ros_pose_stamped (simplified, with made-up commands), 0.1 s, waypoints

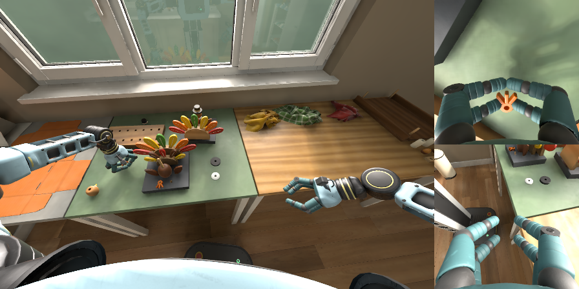R 324 -230 134, 2 73 -69, 100 -1 2, 23, tips 19 -20 131, 19 20 131, -19 20 131, -19 -20 131. L 449 480 17, 0 0 -100, -82 58 0, 0, tips 19 6 108, 19 -7 108, -19 -15 108, -19 16 108. Base. Camera 129 7 635, 62 6 -78, 9 -100 0
right_pose: {position: {x: 0.3239, y: -0.2304, z: 0.1342}, orientation: {x: -0.650, y: -0.648, z: -0.289, w: 0.272}}
right_gripper: {position: 0.0233}
right_thumb: {thumb_x: 0.0185, thumb_y: -0.0197, thumb_z: 0.1307}
right_index: {index_x: 0.0186, index_y: 0.0198, index_z: 0.1314}
right_middle: {middle_x: -0.0186, middle_y: 0.0197, middle_z: 0.1309}
right_ring: {ring_x: -0.0186, ring_y: -0.0198, ring_z: 0.1311}
left_pose: {position: {x: 0.4489, y: 0.4800, z: 0.0166}, orientation: {x: -0.460, y: 0.888, z: 0.002, w: 0.001}}
left_gripper: {position: 0.0000}
left_thumb: {thumb_x: 0.0186, thumb_y: 0.0065, thumb_z: 0.1084}
left_index: {index_x: 0.0186, index_y: -0.0072, index_z: 0.1082}
left_middle: {middle_x: -0.0186, middle_y: -0.0151, middle_z: 0.1084}
left_ring: {ring_x: -0.0186, ring_y: 0.0157, ring_z: 0.1084}
base: {forward: 0.0000, left: 0.0000, turn_left: 0.000}

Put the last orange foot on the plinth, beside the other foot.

right_pose: {position: {x: 0.3229, y: -0.2309, z: 0.1344}, orientation: {x: -0.650, y: -0.649, z: -0.288, w: 0.272}}
right_thumb: {thumb_x: 0.0185, thumb_y: -0.0201, thumb_z: 0.1307}
right_index: {index_x: 0.0186, index_y: 0.0205, index_z: 0.1305}
right_middle: {middle_x: -0.0186, middle_y: 0.0193, middle_z: 0.1309}
right_ring: {ring_x: -0.0186, ring_y: -0.0193, ring_z: 0.1312}
left_pose: {position: {x: 0.3677, y: 0.4535, z: 0.0261}, orientation: {x: -0.389, y: 0.921, z: -0.003, w: -0.001}}
left_gripper: {position: 0.0003}
left_thumb: {thumb_x: 0.0186, thumb_y: 0.0067, thumb_z: 0.1076}
left_index: {index_x: 0.0186, index_y: -0.0072, index_z: 0.1074}
left_middle: {middle_x: -0.0186, middle_y: -0.0134, middle_z: 0.1073}
left_ring: {ring_x: -0.0186, ring_y: 0.0140, ring_z: 0.1073}
base: {forward: 0.0004, left: 0.0004, turn_left: 0.000}
